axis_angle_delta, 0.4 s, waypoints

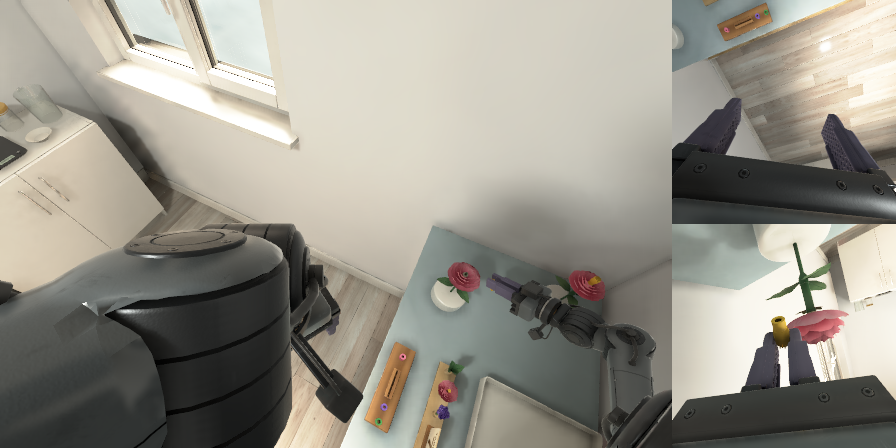R 263 -586 978, 90 9 -43, -6 99 8, 15. L 318 -34 1364, 0 0 -100, 0 100 0, 94. Base. Camera 220 -38 1756, 47 -30 -83, -53 -85 0

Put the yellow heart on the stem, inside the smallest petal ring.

right position: 0.9 2.0 3.9; rotation: -0.06 -0.99 -0.09 17.6; gripper: 0.9
left position: 0.0 0.0 0.0
base: 0.0 0.0 0.0
